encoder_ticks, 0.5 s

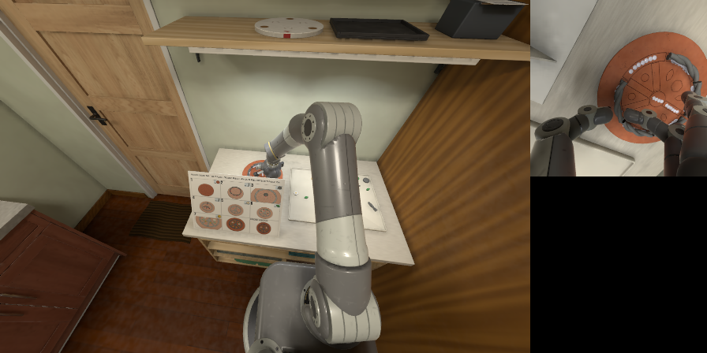R joints -9 45 12 99 -22 32 -11, 633 199 906, 14 8 -99, 85 51 16, 16, tips 0 -21 158, 30 108 169, 0 18 161, -30 109 169. Torso joints 838. Base. Camera 16 164 1702, 63 6 -77, 10 -100 0
1942,2560,2182,3179,1799,2416,1928,16,0,-21,158,30,108,169,0,18,161,-30,109,169,838,0,0,2048

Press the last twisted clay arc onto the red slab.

2088,2521,2198,3225,1821,2415,1838,20,0,-23,158,30,124,157,0,20,160,-30,124,158,838,0,0,2048
